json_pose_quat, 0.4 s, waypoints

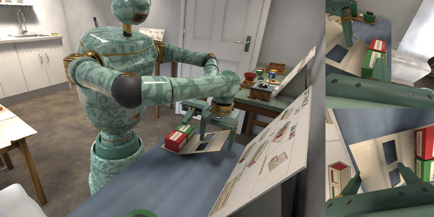R 605 -94 56, 0 -1 -100, -100 -1 0, 90. L 456 -37 60, 1 -93 -36, -100 -2 0, 0. Base. Camera 750 -671 456, -48 76 -44, 84 54 2
{"right": {"position": [0.605, -0.094, 0.056], "rotation": [0.004, 0.710, -0.704, 0.001], "gripper": 0.090}, "left": {"position": [0.456, -0.037, 0.060], "rotation": [0.397, 0.589, -0.579, 0.401], "gripper": 0.000}, "base": [0.000, 0.000, 0.000]}

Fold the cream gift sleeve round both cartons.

{"right": {"position": [0.599, -0.093, 0.066], "rotation": [0.004, 0.711, -0.704, 0.001]}, "left": {"position": [0.456, -0.037, 0.055], "rotation": [0.393, 0.592, -0.581, 0.396]}}
